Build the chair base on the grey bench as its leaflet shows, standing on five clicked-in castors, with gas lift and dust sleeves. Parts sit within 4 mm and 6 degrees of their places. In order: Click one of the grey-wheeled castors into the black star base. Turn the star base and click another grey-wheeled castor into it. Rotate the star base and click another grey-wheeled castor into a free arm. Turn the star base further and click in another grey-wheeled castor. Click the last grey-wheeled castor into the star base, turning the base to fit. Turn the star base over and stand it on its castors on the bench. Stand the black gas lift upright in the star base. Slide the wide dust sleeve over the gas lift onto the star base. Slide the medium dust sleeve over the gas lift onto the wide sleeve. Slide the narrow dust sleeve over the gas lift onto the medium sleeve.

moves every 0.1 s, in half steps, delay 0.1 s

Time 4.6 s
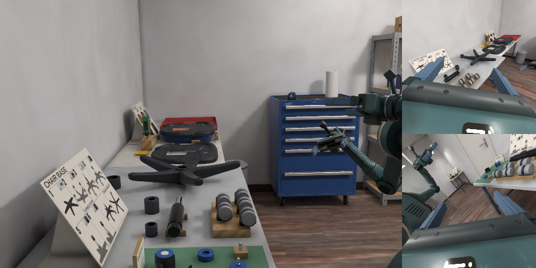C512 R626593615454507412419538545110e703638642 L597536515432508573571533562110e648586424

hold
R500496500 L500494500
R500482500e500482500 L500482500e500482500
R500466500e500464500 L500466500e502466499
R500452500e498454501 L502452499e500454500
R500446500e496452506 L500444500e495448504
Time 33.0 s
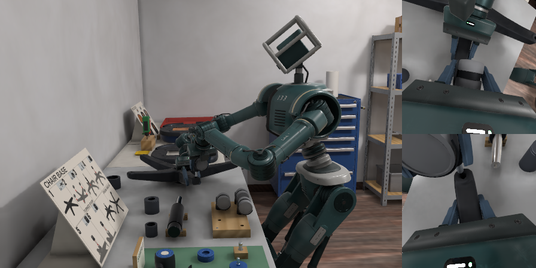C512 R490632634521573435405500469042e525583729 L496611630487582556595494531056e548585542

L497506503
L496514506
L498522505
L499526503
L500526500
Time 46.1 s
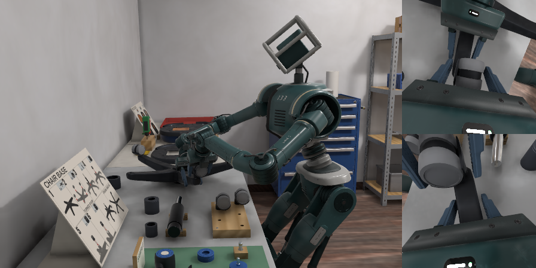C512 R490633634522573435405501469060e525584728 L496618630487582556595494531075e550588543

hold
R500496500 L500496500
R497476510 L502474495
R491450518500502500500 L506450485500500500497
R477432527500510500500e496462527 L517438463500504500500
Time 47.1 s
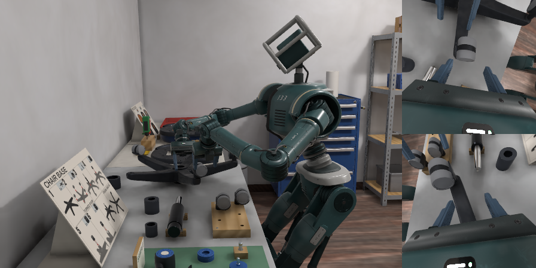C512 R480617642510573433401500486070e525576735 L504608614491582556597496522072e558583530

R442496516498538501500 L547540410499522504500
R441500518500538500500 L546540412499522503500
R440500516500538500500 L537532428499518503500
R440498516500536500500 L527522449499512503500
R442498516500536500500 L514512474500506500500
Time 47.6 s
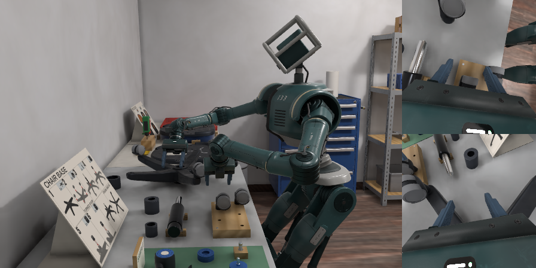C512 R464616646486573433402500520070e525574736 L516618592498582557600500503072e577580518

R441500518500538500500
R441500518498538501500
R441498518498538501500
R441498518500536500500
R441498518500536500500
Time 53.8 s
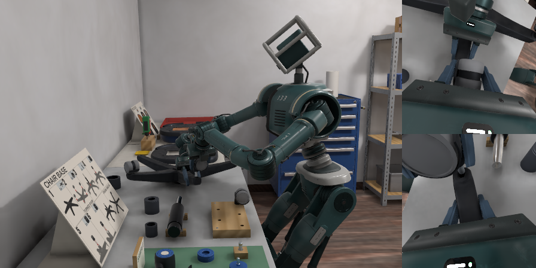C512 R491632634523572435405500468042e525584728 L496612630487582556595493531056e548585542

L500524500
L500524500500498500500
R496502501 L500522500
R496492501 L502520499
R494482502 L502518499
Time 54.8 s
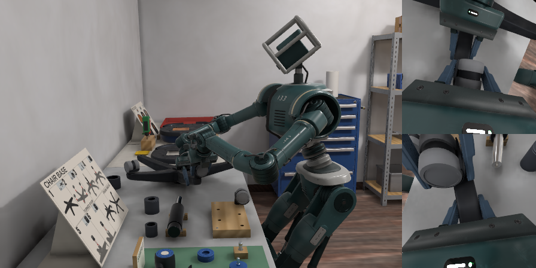C512 R490632634522573435405500468042e525584729 L496618631486581557595494531056e550588542

hold
R495468498 L507530496
R497482499 L505522496
R499496503 L504514499
R499508504 L502506499
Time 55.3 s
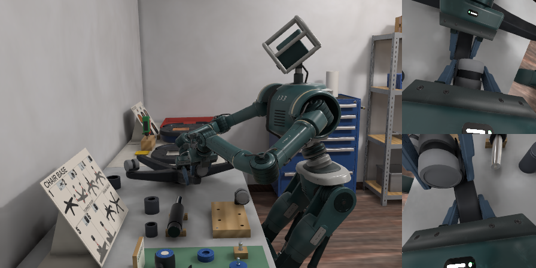C512 R490632634521572435405499468042e525584729 L496618630485581557595495532056e551587542

R499516504 L502500499
R499522504 L503494501
R499522504 L503490501
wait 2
R500514506 L501496502
R500508506501500502528 L501502502500502500519
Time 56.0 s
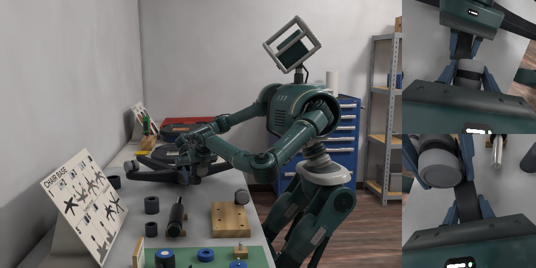C512 R490632634522572435405500468042e525584728 L496618630487582556594494532056e550587542

R499506504
hold
hold
L501500504498502501500
L501500502
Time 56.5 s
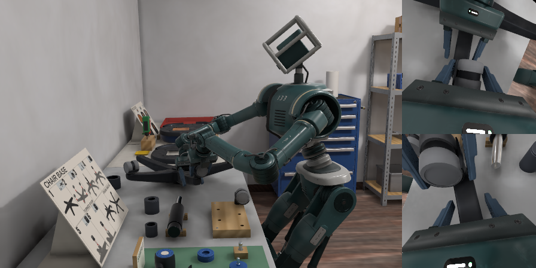C512 R490632634522573435405500468070e525584728 L497618631487582556595493532071e550588542

hold
R501502502
R501498502 L501496497
R497474510 L502472493
R493448522500502500500 L507446485500500500496
R481430538500512500500 L527436468501504502500
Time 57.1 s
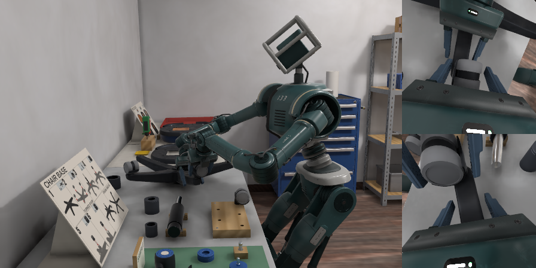C512 R490631635522573435405500468070e525583729 L497616630487582556595493531075e550587542

R470430548500526500500 L551448451499510503500
R456446557500542500500 L571482442499518503500
R449468562500554500500 L583520440499520503500
R446488563499560498500 L591540439499522503500
R445496561497562499500e531478547 L591542439499522503500
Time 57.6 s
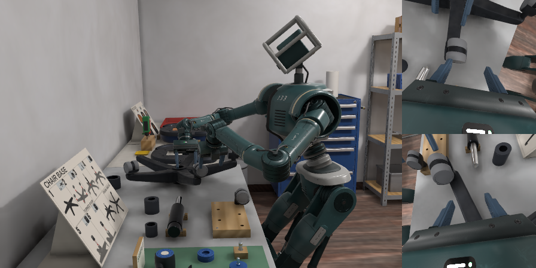C512 R481616648502573432400499496070e529576742 L510608618491582557598496522073e560583529

R445500561498562501500 L589540438499522503500
R444500566500564500500 L587540439499522503500
R446498565500562500500 L570532453499518503500
R445498568500562500500 L552524465499512503500
R445498568500562500500 L526512483500506500500
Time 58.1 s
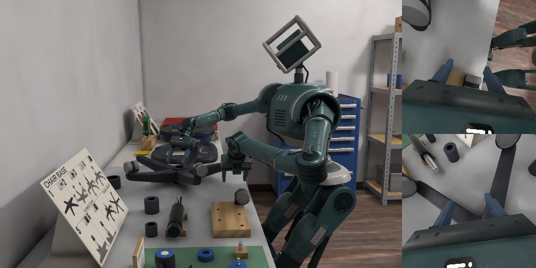C512 R467616664466573441413500550070e536571752 L533618603499582557600499503071e582579515

R449500566497562499500 L508504493
R449500568497564499500
R450500570500564500500
R450500570500564500500
R450500570500564500500
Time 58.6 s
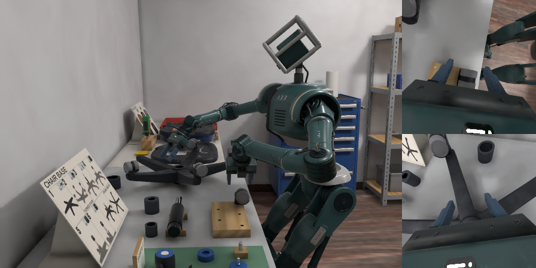C512 R453616682440573468453500588070e538571754 L536620601500582557600499501071e586578514

R451498572500564500500e481504481
R453498571500564500500
R453498573500564500500
R457500572498564501500
R459500571498562501500
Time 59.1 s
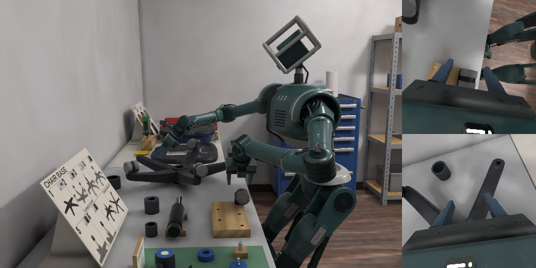C512 R440616700432573506508499600070e533573748 L536620601500582557600499501071e586578514

R460500569500560500500
R466500560500554500500
R474500547500542500500
R486498528500524500500
R494498508
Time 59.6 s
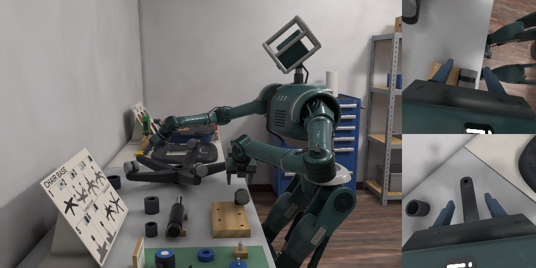C512 R431616716443573537555500584070e525574737 L536620601500582557600499501071e586578514

hold
hold
hold
R489520498 L507500489500502500500
R477542495 L514504478
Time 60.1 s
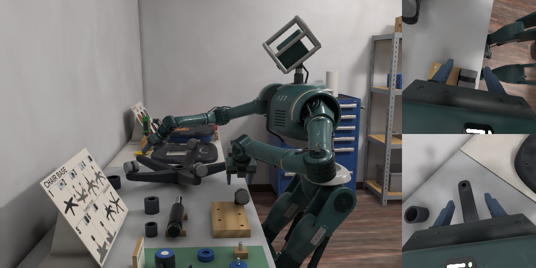C512 R430616717444573539558500582070e524574736 L536620601500582557600499501071e586578514

R476558498 L511528482500502500500
R482562502 L506550492
R489558506 L502560499
R493548504e495506487 L500554500
R497528503 L500546500
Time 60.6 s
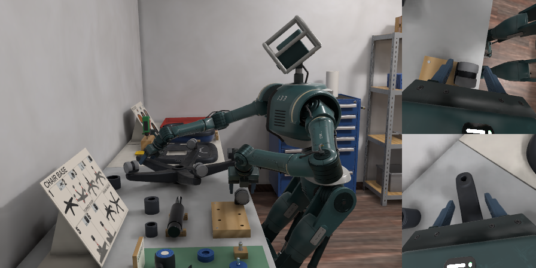C512 R426630718445573540558500581070e523579729 L538629598501582557600499499071e590578513

R498508501500500500460 L500536500500500500460
R500502500500500500460 L500522500499500503460
R500500500500500500460 L500508500500500500460
R500500500500500500460 L500500500500500500460
R500498500500500500460 L502500499500500500490
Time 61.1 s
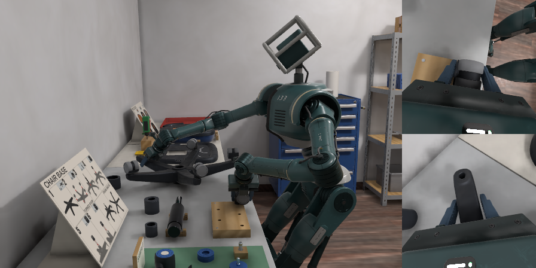C512 R425632718444573540558500581046e522579728 L538636598501582557600500499056e591581514

R500498500500500500460 L502500499500500500490
R498498494500496500490 L502496499500500500490
R485498474500484500490 L504478499
R471498446500468500490 L504452501
R464498419500454500500 L504428501
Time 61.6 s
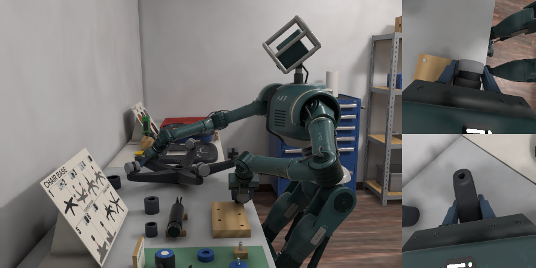C512 R423633714442573536552500585042e522579728 L538633598500582557600500499056e591580514

R464498407502446499500 L504414501
R471498396503440501500 L502400499
R479498395503440501500 L503392501
R491500393503440501500 L499388504
R501498392502438499500 L491394511499498498500
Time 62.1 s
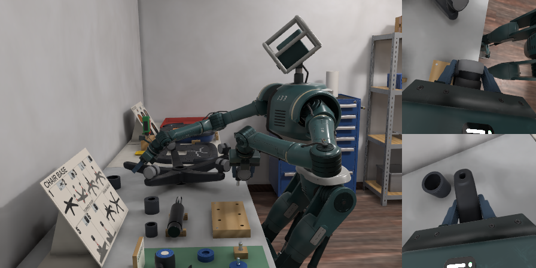C512 R416632689432573505508500600042e519579721 L539609598500582557600500499056e589573511

R514500394502440499500 L466414531501492497500
R524500397503440501500 L439440550501486497500e405508537
R533500400501440502500 L420468563501482497500e398512548
R542500405501440502500 L413488568501480497500
R554500410501440502500 L411498568501480497500
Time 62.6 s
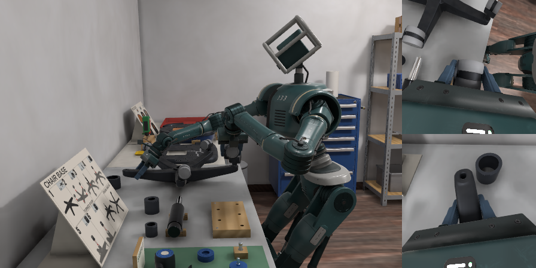C512 R422633662439573471457500590042e518579717 L526592608496582557600498510056e571572518

R563500413501442502500 L409502567501480497500
R572500420503442501500 L410502569501480497500
R581502428503442501500 L413506566501480497500
R589502438503442501500 L425522558501482497500
R594504447501442502500 L439544544502486499500
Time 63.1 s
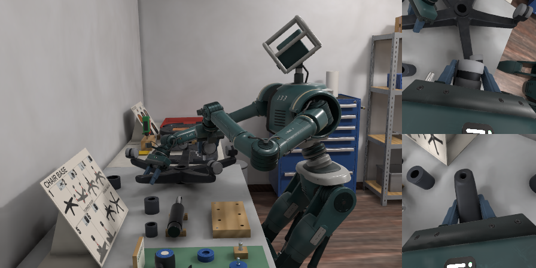C512 R440632641461573444418500557042e519581718 L503593626490582556596494526056e549574535

R600504457501442502500 L462562526502492499500
R607502466501440502500 L482574510500496500500
R609502478501442502500 L494570502
R612506489503442501500 L500556500
R613506502503440501500 L499532498
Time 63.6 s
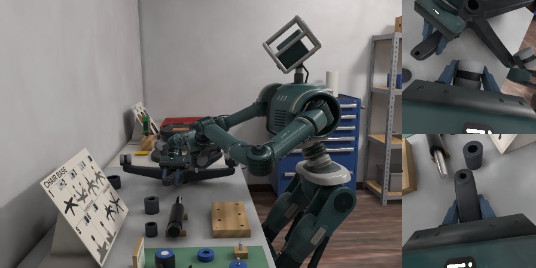C512 R467632631493573432401500510042e522584722 L496608631487582556595493531056e547581542

R608504512501444502500
R591504518501454502500
R568506519501466502500
R536504513500482500500
hold
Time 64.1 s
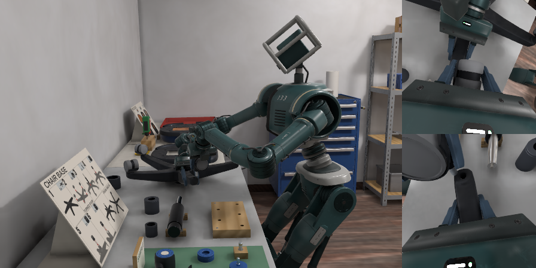C512 R490632634521573435405500470042e525586727 L496611630487582556595493531056e548583542

hold
hold
R499504504500500500500
hold
hold
